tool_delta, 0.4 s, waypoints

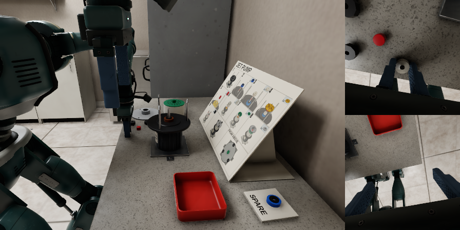R -91 100 347, 0 100 1, 6 1 -100, 110. L -173 391 731, 0 100 1, 8 1 -100, 25. Base. Camera 404, 0 40 92, 100 0 0

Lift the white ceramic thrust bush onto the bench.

R529409501500500500449 L500500490500500500518 B500500500
